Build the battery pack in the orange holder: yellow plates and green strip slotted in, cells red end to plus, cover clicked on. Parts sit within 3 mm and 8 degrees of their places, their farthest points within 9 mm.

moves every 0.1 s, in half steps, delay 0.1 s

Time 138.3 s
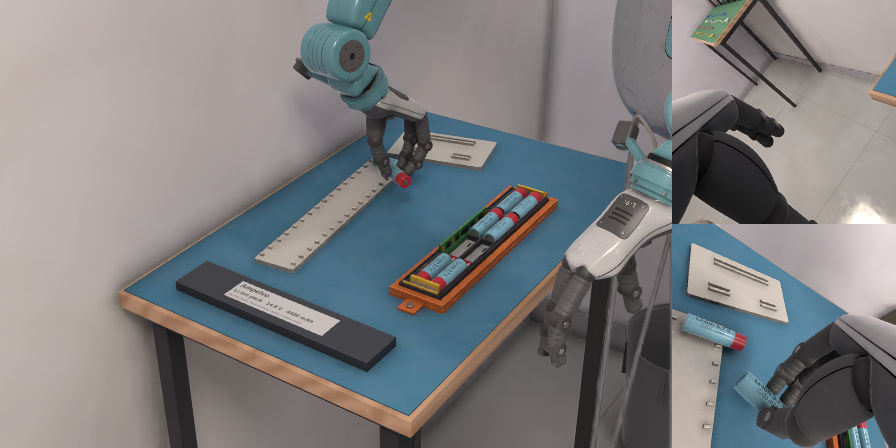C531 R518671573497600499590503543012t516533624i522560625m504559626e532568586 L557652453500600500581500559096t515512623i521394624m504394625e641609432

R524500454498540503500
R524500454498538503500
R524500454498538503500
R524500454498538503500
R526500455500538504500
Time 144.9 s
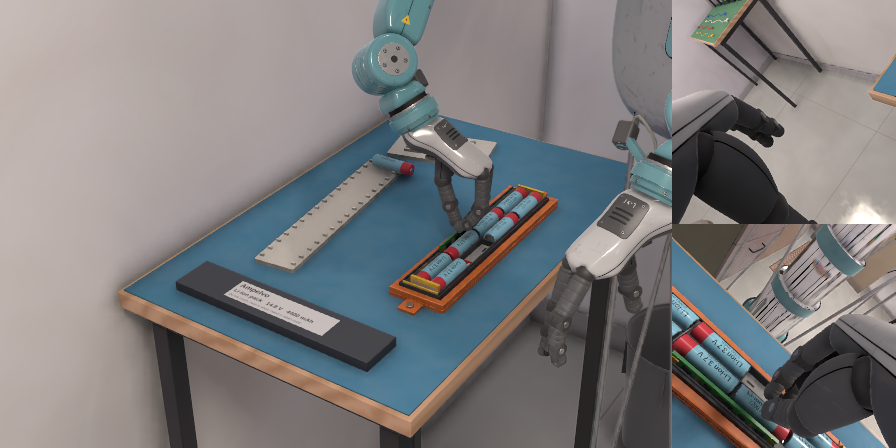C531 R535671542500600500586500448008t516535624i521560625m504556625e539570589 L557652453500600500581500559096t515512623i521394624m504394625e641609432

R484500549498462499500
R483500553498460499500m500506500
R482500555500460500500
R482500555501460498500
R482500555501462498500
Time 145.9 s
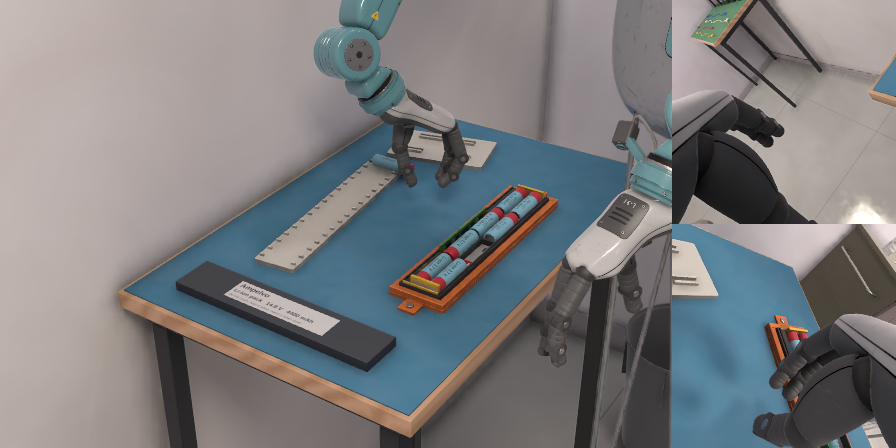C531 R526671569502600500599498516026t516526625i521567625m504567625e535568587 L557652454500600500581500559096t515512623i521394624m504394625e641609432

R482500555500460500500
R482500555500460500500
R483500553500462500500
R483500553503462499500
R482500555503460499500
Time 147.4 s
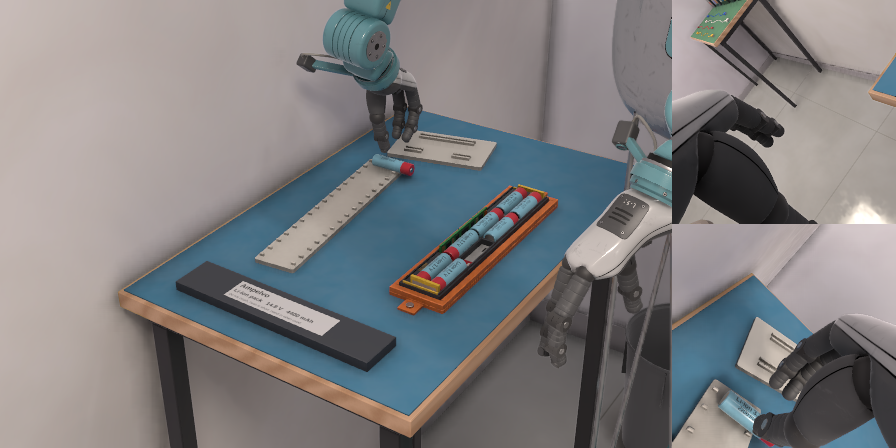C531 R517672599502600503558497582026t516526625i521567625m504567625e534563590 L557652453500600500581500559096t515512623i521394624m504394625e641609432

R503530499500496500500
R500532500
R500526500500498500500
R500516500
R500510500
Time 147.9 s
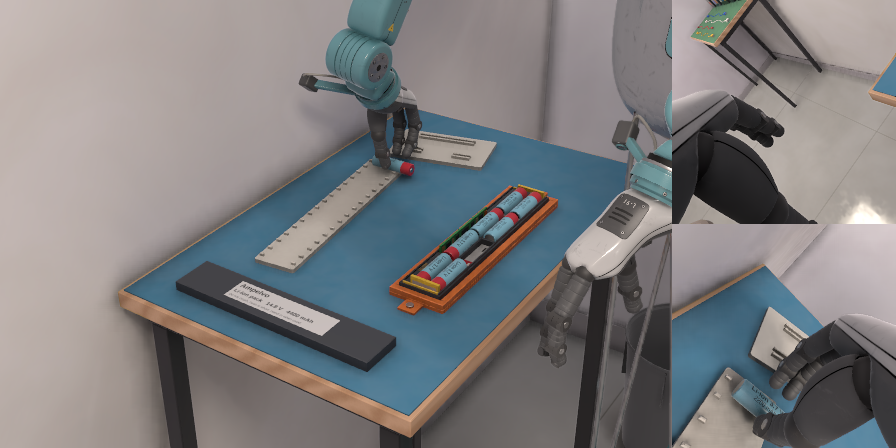C531 R517678599502600503556497583026t516526625i521567625m504567625e535569587 L557652453500600500581500559096t515512623i521394624m504394625e641609432

R501508498
R500504500
hold
hold
Rt500505499i500498500m500497500
Rt500508499i500496500m500495500
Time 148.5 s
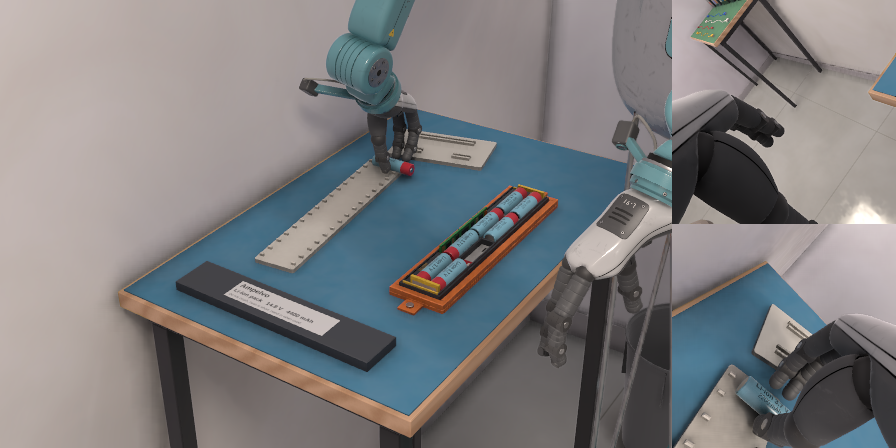C531 R517680599502600503556497583025t516527625i521567625m504567625e536570587 L557652453500600500581500559096t515512623i521394624m504394625e641609432

Ri500496500m500495500
Rt499499500i500495500m500495500
Ri500495500m500495500
Ri500495500m500495500
Rt500499500i500495500m500500499
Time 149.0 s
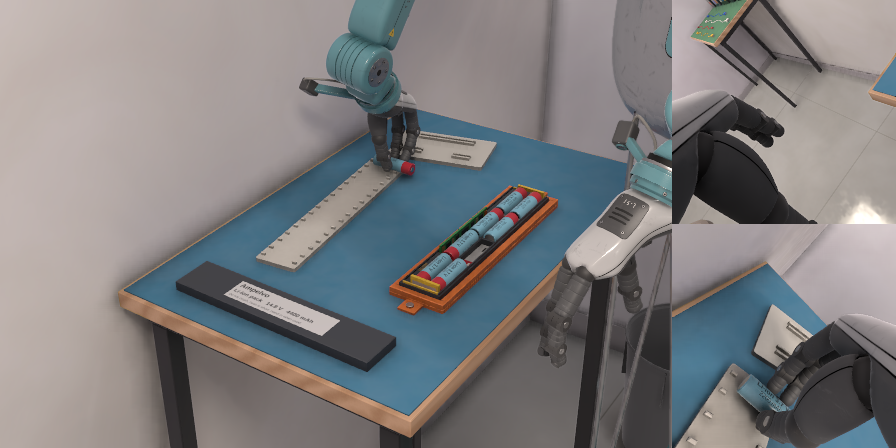C531 R517679599502600503556497583015t515529624i521560625m504559626e536570587 L557652454500600500581500559096t515512623i521394624m504394625e641609432

Ri500495500m500501500
Rt501505499i500498499m500498499
Rt501509498i499497498m500496499
Rt501512497i499495498m500495499
Ri499494498m500497499
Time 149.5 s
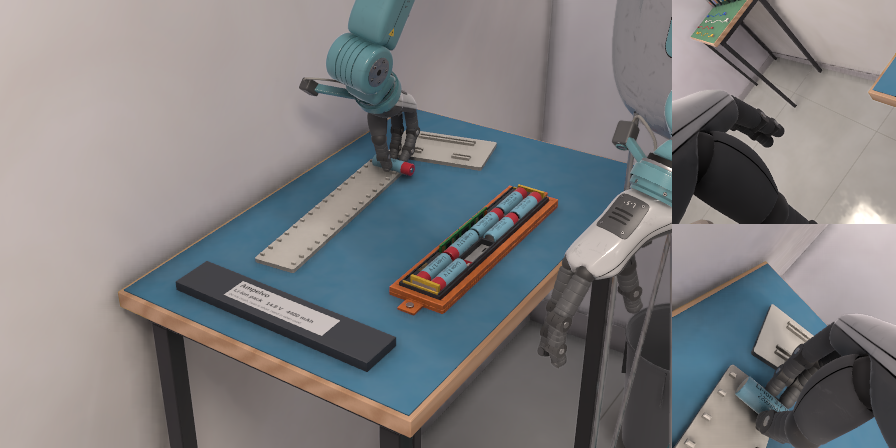C531 R517679599502600503556497583012t515531624i521558625m504558625e536570587 L557652453500600500581500559096t515512623i521394624m504394625e641609432

Rm500497499
Rm500496499
hold
R500500500
R500488500
R500476500
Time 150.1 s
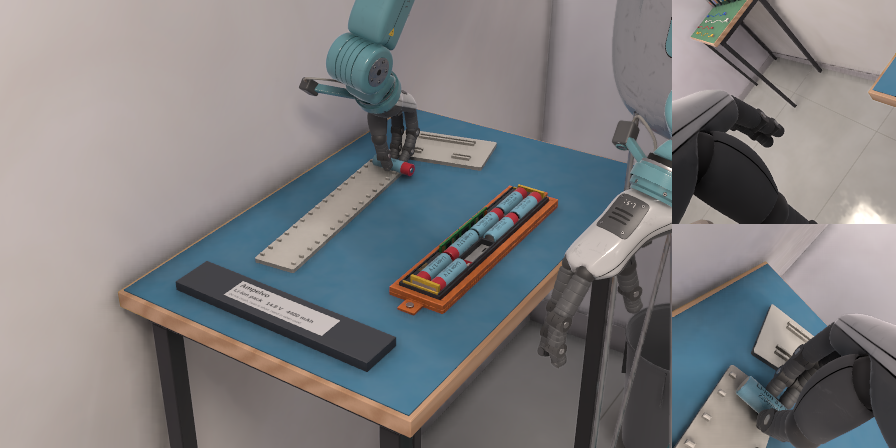C531 R517679599502600502556497583012t515531624i521558625m504557625e535569587 L557652453500600500581500559096t515512623i521394624m504394625e641609432

R501464498
R503460495500504500500
R508472484500514500500
R511488471499524502500
R515498457496532502500
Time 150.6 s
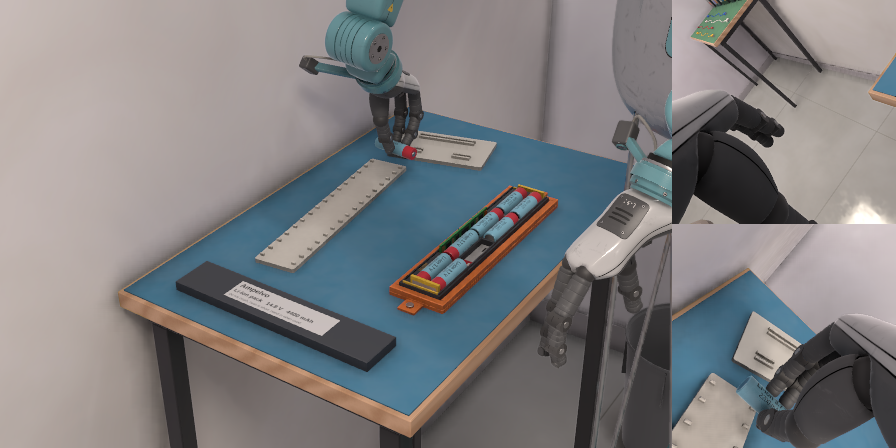C531 R518671596501600502563497577012t515531624i521558625m504557625e534562590 L557652453500600500581500559096t515512623i521394624m504394625e641609432

R517500449496538502500
R520500444496540502500
R522500445498540503500
R521500447498538503500
R520500444498538503500
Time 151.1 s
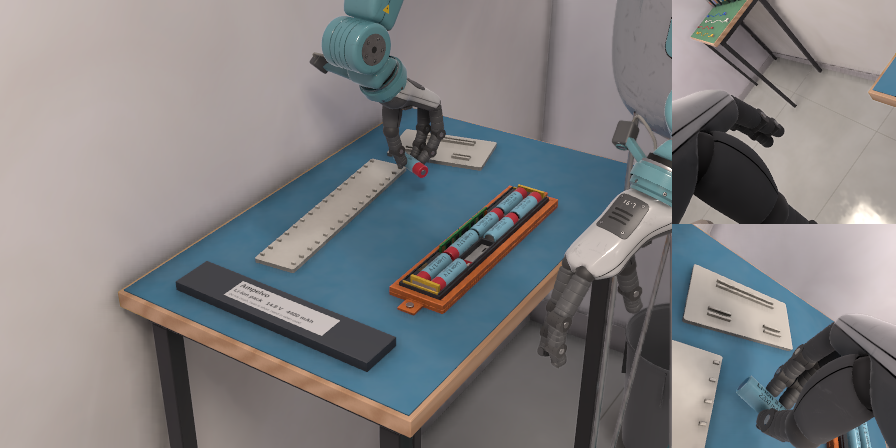C531 R523671581498600500587502550012t515531624i521558625m504557625e534564589 L557652453500600500581500559096t515512623i521394624m504394625e641609432

R520500444498538503500
R522500445498540503500t499510498m500496498
R522500445498540503500
R522500445498538503500
R520500444498538503500
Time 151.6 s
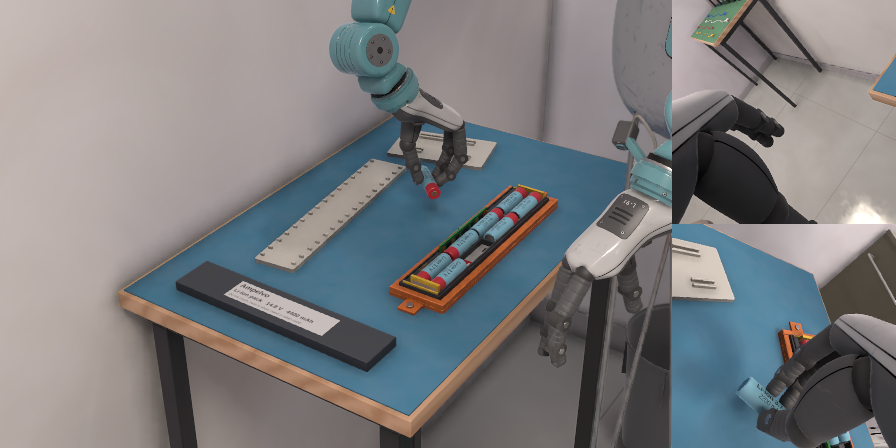C531 R529671566495600500599505516012t514531625i521558625m504557625e535565589 L557652454500600500581500559096t515512623i521394624m504394625e641609432

R520500444500540504500
R522500445500538504500
R522500445500538504500
R520500444500540504500
R520500444500540504500
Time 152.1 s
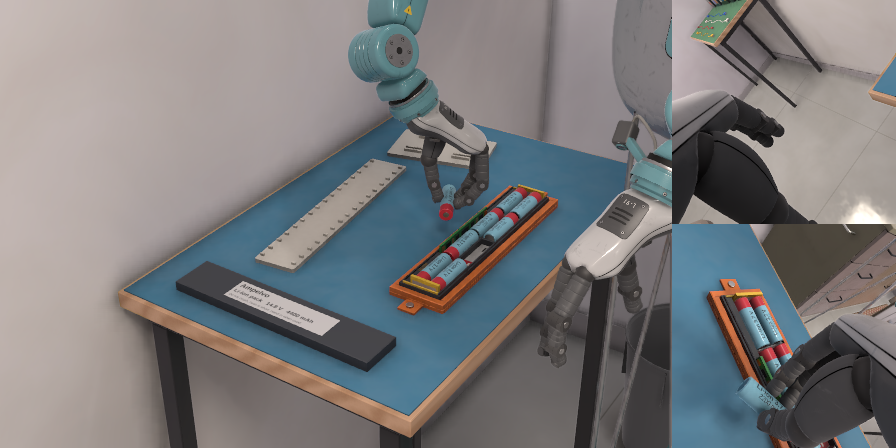C531 R535671551491600503597510479012t514531625i521558625m504558625e536566590 L557652454500600500581500559096t515512623i521394624m504394625e641609432

R520502444500538504500
R520504444501538503500
R518506448501538503500
R518506452502536504500
R514504466501526503500
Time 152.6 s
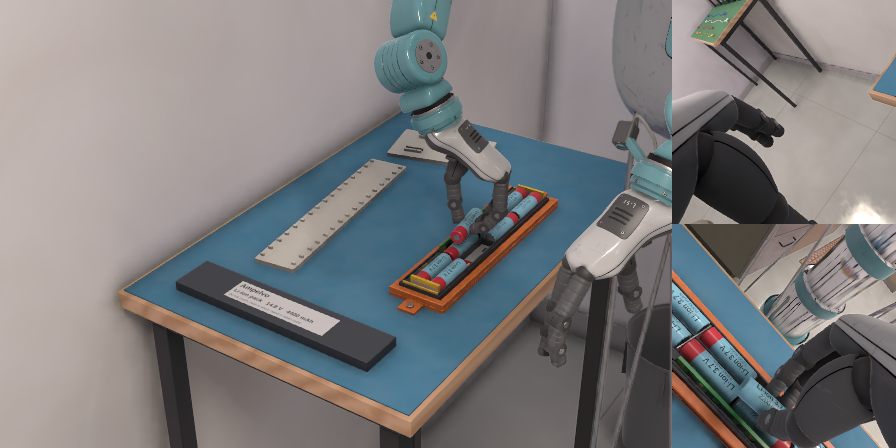C531 R540672537489599508584514447012t514531625i521558625m504558625e539570589 L557652453500600500581500559096t515512623i521394624m504394625e641609432

R508502479501516503500e513512501
R504500490500508500500e509508501
hold
hold
hold
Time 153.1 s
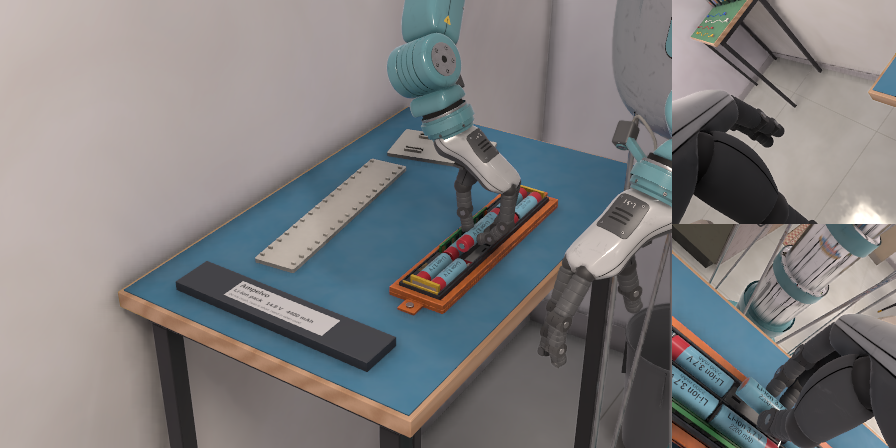C531 R541672535489599509579514441012t514531625i521558625m504558625e541571589 L557652453500600500581500559096t515512623i521394624m504394625e641609432

R502504501498496503500
R503508499498494503500
R506512499497496501500
R503516499
R502518501
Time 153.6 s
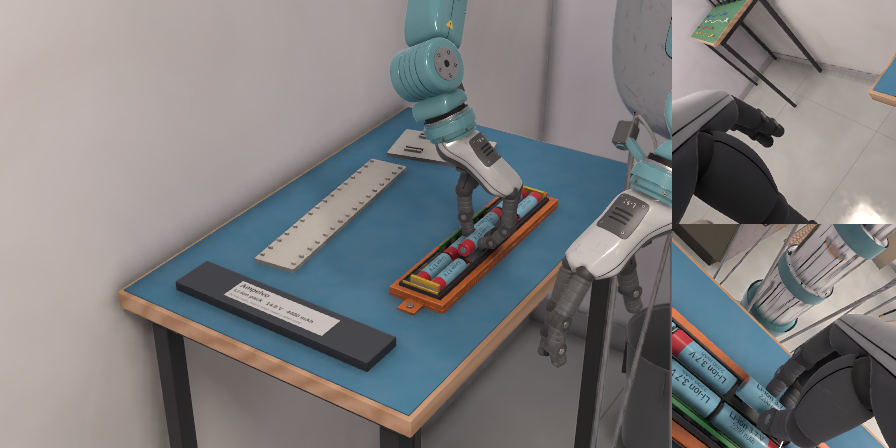C531 R541675534488599507581514443012t514531625i521558625m504558625e542573589 L557652453500600500581500559096t515512623i521394624m504394625e641609432

R500514500t500507498i500496499
Rt500502499i500499499m500499499
R500502500t500499500i500501500m500501500
Rt500499500m500502500
Rt500498500i500502500m500502500
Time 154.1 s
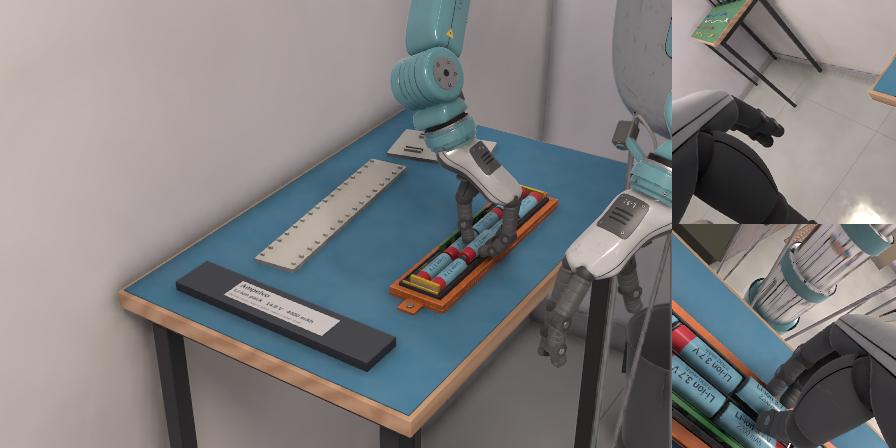C531 R541677534488599506581514443014t514530624i521559625m503559625e542575588 L557652453500600500581500559096t515512623i521394624m504394625e641609432

Rt500497500i500503500m500503500
Rt500495500i500504500m500503500
Rt500494500
hold
Rt500494501m500501500
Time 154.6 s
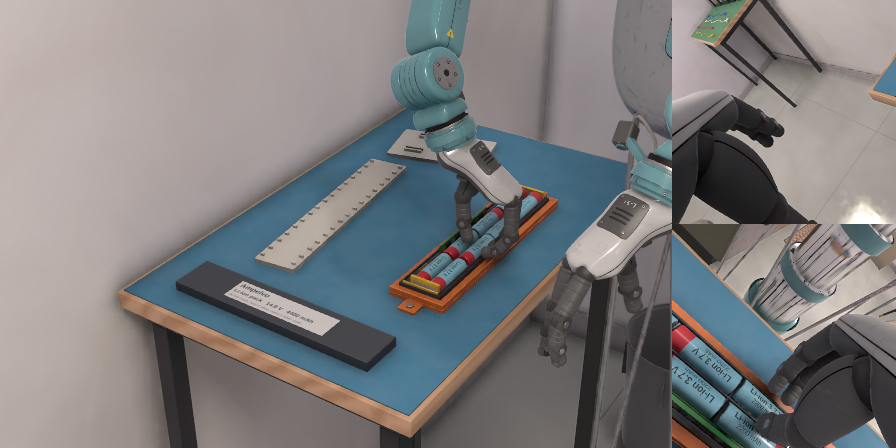C531 R541677534488599507581514443021t514527624i521563625m503562625e542575588 L557652453500600500581500559096t515512623i521394624m504394625e641609432

hold
hold
R496494502499500497500t501504500i500495500m501495500
R495486504497502493500t501505500
R495482504493502489500t501506500i500495500m500495500
R495486504491502485500t500505500i500495500m500495500
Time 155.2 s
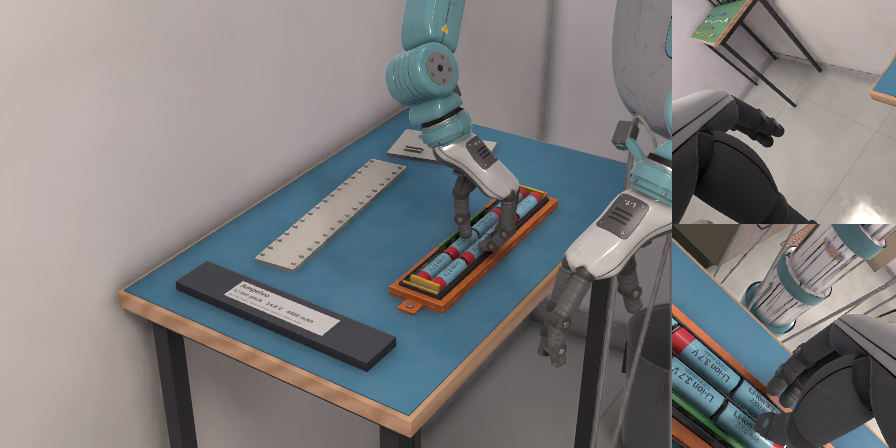C531 R541674535492600504581509442013t515530624i521559625m504558625e541573589 L557652454500600500581500559096t515512623i521394624m504394625e641609432

R496492502492502486500t500504500i500495500m500495500
R498498499495502490500t500505500i500495500m500495500
R500506500t500505500i500494500m500495500
R500512500t500505500
R500514500t500505500
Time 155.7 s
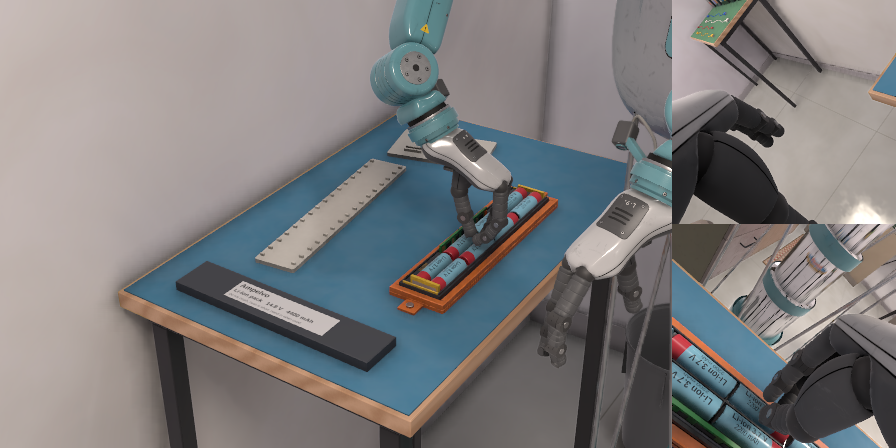C531 R541675535500600500580500441000t515537624i521552626m504551626e542574588 L557652453500600500581500559096t515512623i521394624m504394625e641609432

R498516499t500505500
R497516501
R496516502t501507498i500495498m500499500
Rt501513495i499491496m500498499
R493514503t502520491i498484493m500494498
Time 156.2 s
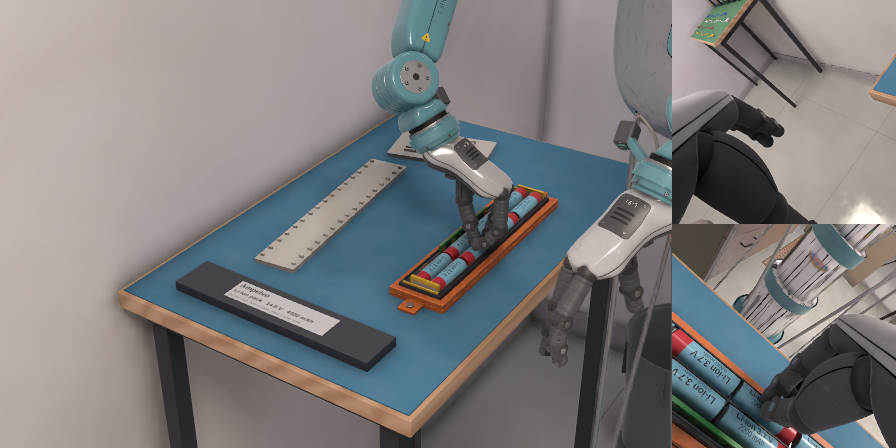C531 R541676535500600500581500441000t515540625i521549625m504548623e542576587 L558652453500600500581500559096t515512623i521394624m504394625e641609432

Rt501514495i499489496m500496500
Rt501509497i499493498m500497501
R496512502t501505498i498495498m500500501
R498502503
R496488502500502500500m500502502
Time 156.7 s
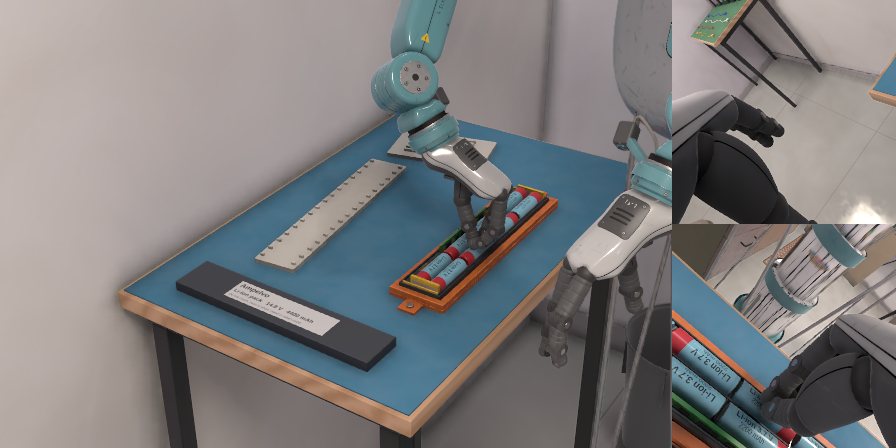C531 R541676535500600500581500441000t515539624i522548625m504546623e542576587 L557652453500600500581500559096t515512623i521394624m504394625e641609432

R491474499500506500500t500497500i500507502m499511503
R487468494500512500500t500479501i502528504m499524503
R474480489500524500500t500467500i500540501m500540501
R461492483500534500500t500470500i499533500m501531500
R450498478500538500500i498520497m501520498
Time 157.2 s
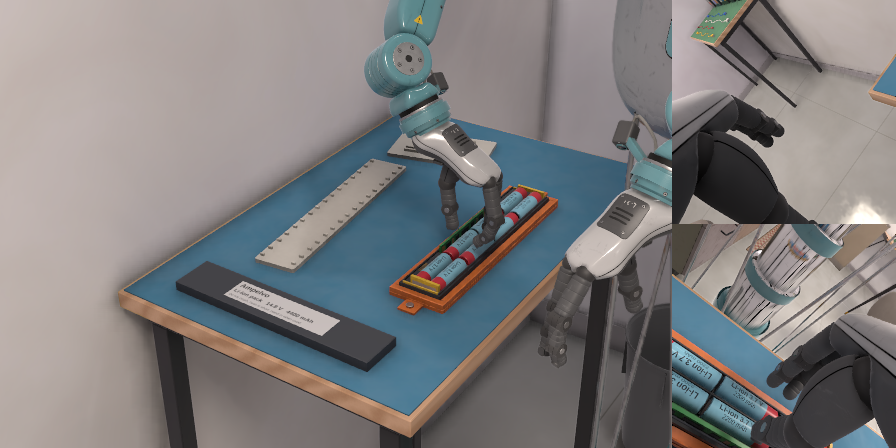C531 R535671533500600500569500428055t515511625i522581628m504582627e541572589 L557652453500600500581500559096t515512623i521394624m504394625e641609432

R444500477498538499500i499508497
R443500474498540499500
R443500474500540500500i500501499
R442500476500538500500
R444502477500538500500
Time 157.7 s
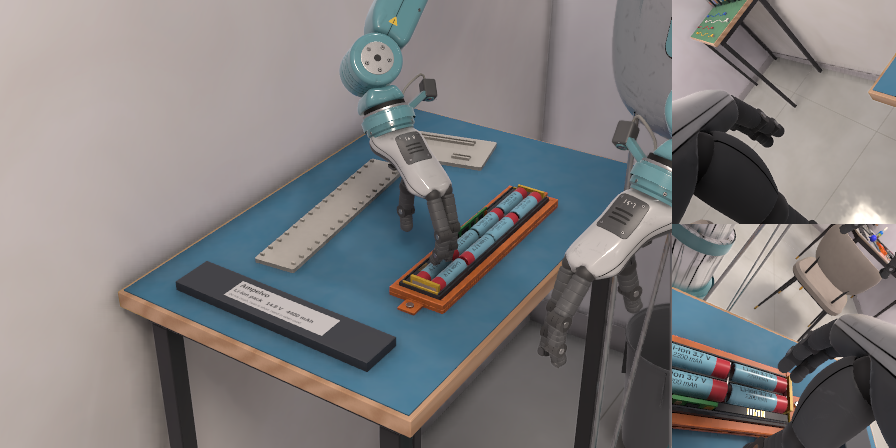C531 R520671526501600500539499408070t515504625i521589625m504589625e540575587 L557652453500600500581500559096t515512623i521394624m504394625e641609432

R443500474499540502500
R443500474499540502500
R443500474499538502500
R445500475500538500500
R444500477500540500500
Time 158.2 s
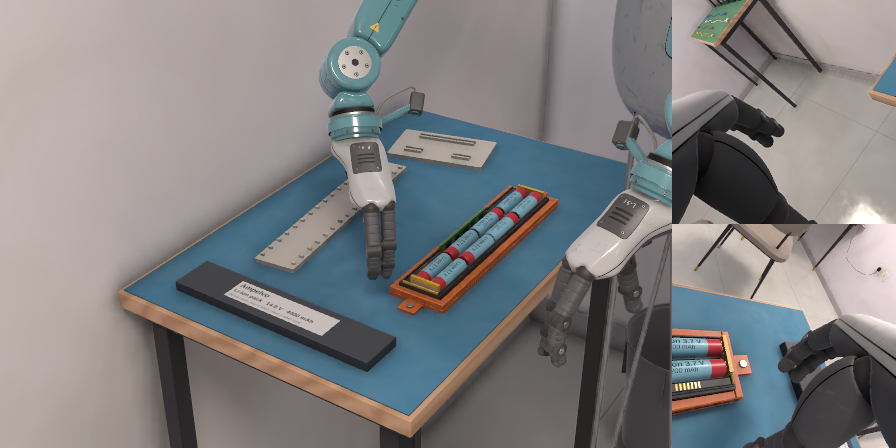C531 R504671519500600499503499400070t515504625i521589625m504589625e538578583 L557652453500600500581500559096t515512623i521394624m504394625e641609432

R443500474499540502500
R443500474499540502500
R445500475500538500500e490512478
R444502477500538500500
R445506475500540500500
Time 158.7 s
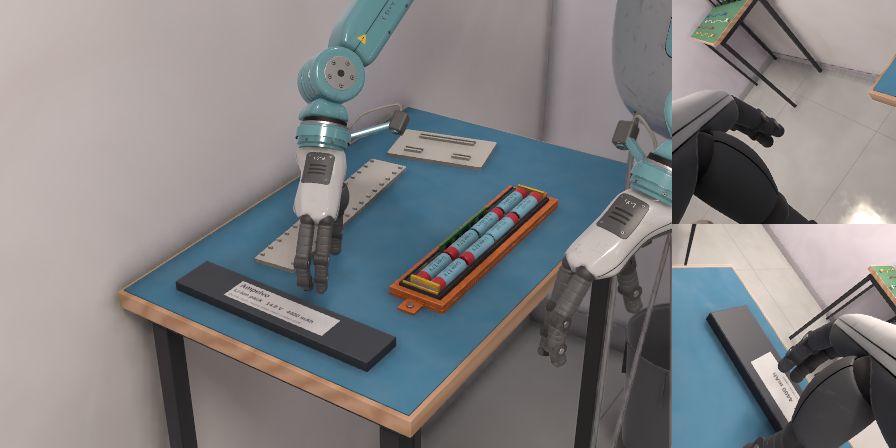C531 R489671513500600499467499406070t515504625i521589625m504589625e535581577 L557652453500600500581500559096t515512623i521394624m504394625e641609432

R446508476500540500500
R452508479499538502500
R465506485499530502500
R479502492502520501500
R490502496502510501500e511516493
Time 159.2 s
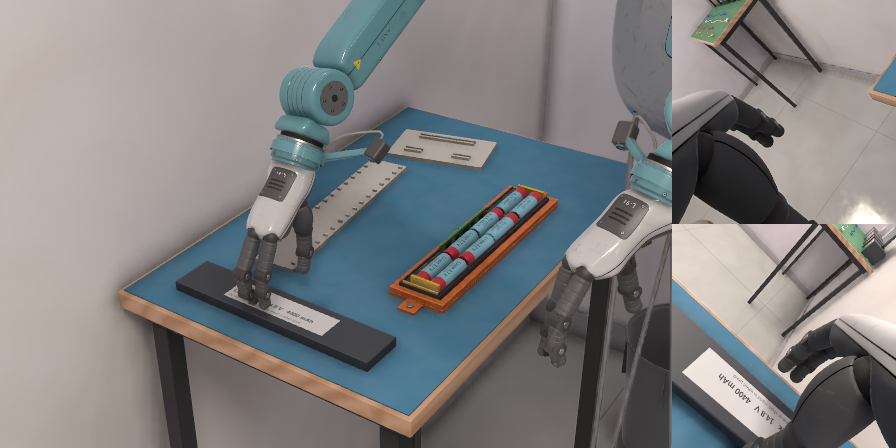C531 R478673508499600499441499419070t515504625i521589625m504589625e534586570 L557652453500600500581500559096t515512623i521394624m504394625e641609432

hold
hold
hold
R502510501
R502522501e508514486
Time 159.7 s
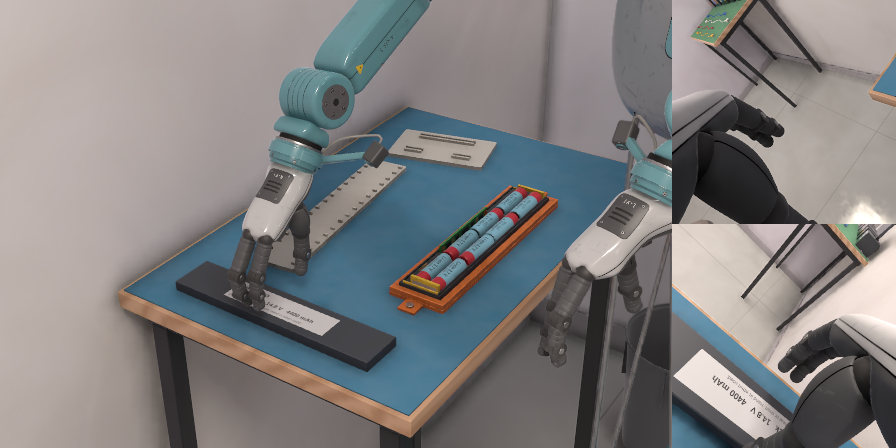C531 R478674508499600499440499420070t515504625i521589625m504589625e535587569 L557652453500600500581500559096t515512623i521394624m504394625e641609432

R503530499e512522477
R503534499e509520475
R501528498
R500518500
R499510502
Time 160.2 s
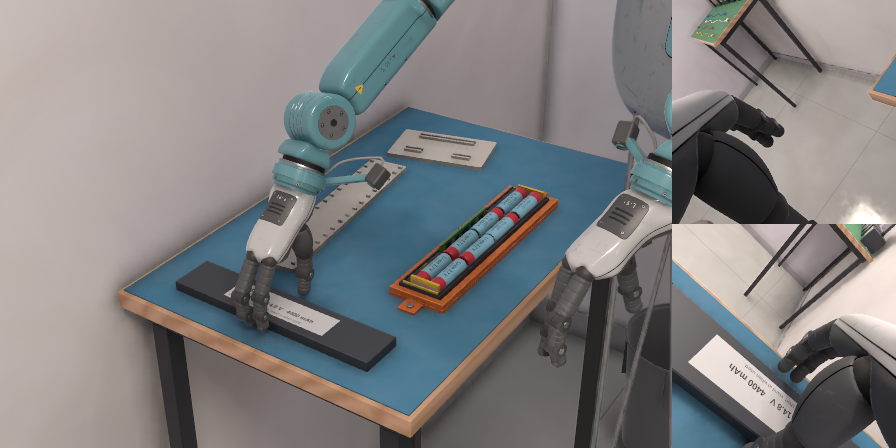C531 R478681508499600499440499420070t515504625i521589625m504589625e537591564 L557652453500600500581500559096t515512623i521394624m504394625e641609432

R500508500
hold
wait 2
Rt501503500i500494500m500495500
hold
Rt500503500i500494500m500495500
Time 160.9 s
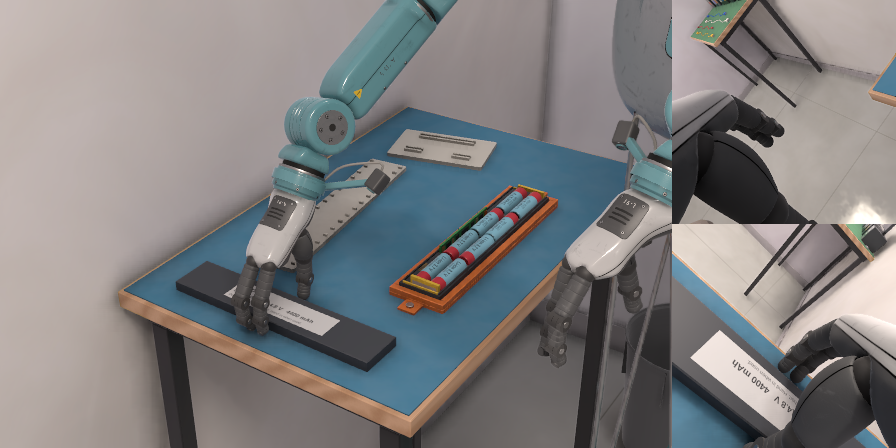C531 R478682508499600499440499420066t515505625i521586625m504587625e537592563 L557652454500600500581500559096t515512623i521394624m504394625e641609432

Rt500504500i500495500m500495500
Ri500495500m500495500
Rt500503500i500495500m500495500
Rt500499500i501500500m500495500
Ri500501500m500495500
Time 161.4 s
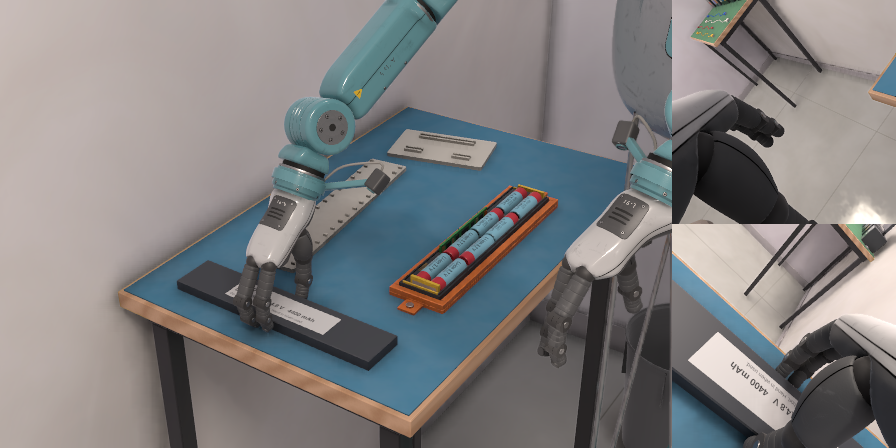C531 R478682508499600499440499420056t515508625i521580625m504580625e537592563 L557652453500600500581500559096t515512623i521394624m504394625e641609432

Rt500505500i500497500m500499500
Rt500511500i500494500
Rt501516499i500491499m500498499
Rt501514499
Rt501514499i499490499m500494499
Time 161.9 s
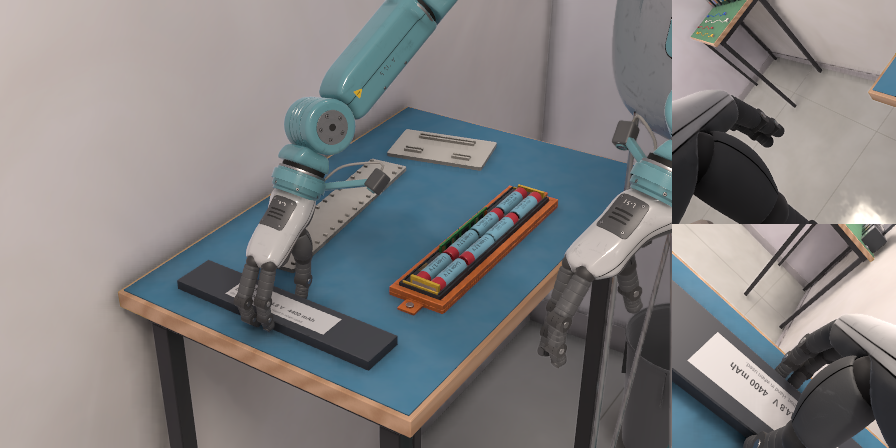C531 R478682508499600499440499420054t515510625i521579625m504580625e537592563 L557652453500600500581500559096t515512623i521394624m504394625e641609432

hold
hold
R500488500
R500474500
R502460501
R503452502500498500500e512490531
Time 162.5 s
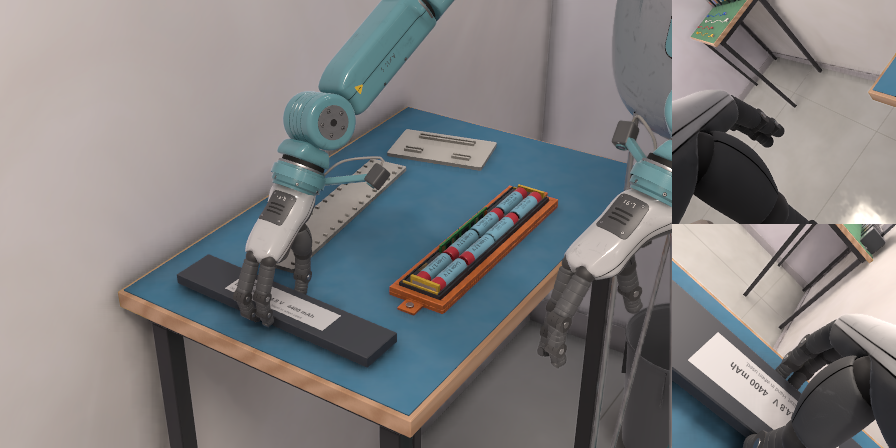C531 R478678508499600499440499420054t515510625i521578626m504579625e537590567 L557652453500600500581500559096t515512623i521394624m504394625e641609432

R512462507498492499500e512490531
R522478514500484500500e503482530
R537492523500474500500
R549498531500464500500
R557500533500460500500
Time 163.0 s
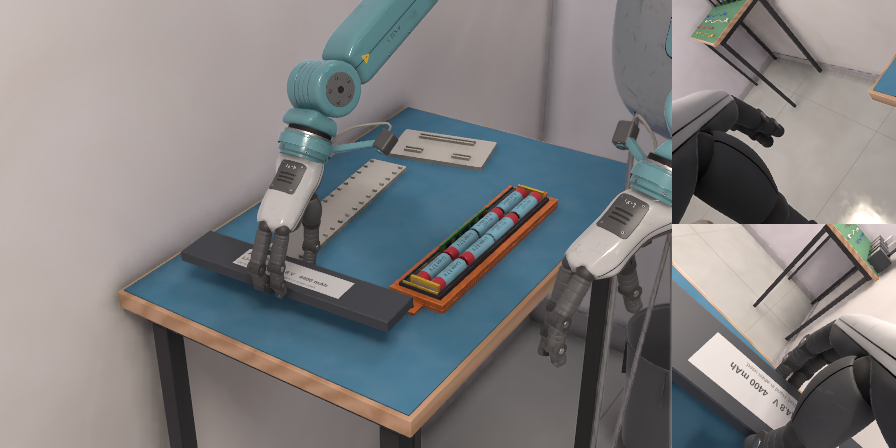C531 R485672512499600499453499412054t515510625i521578626m504579625e539584576 L557652453500600500581500559096t515512623i521394624m504394625e641609432

R557500533500462500500
R559500534498462499500
R558500536498460499500
R557500533500460500500
R556500535500460500500t500514499i500491499
